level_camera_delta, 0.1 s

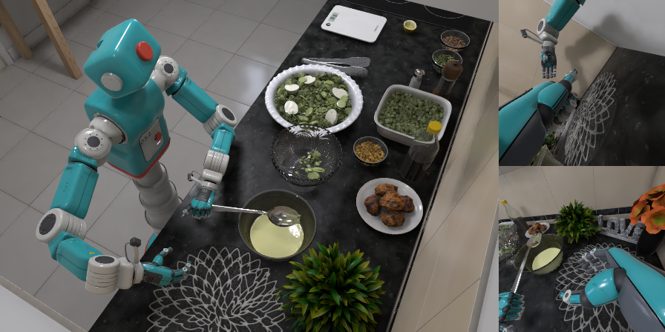R -190 836 350, 41 50 76, 79 23 -58, 41, tips 10 6 82, 14 56 82, 3 56 82, -8 56 81, -18 58 72. L -176 960 501, -11 84 -54, 32 54 78, 0, tips 36 -66 51, 15 -31 37, 3 -30 35, -8 -28 32, -19 -28 31. Camera 1936, -4 82 58, 100 4 0

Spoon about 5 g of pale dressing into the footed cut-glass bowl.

R500500500500500500501t500500500i500499500r500500500 L500500500500500499500t500500500i500497499m500497499r500497499l500498499
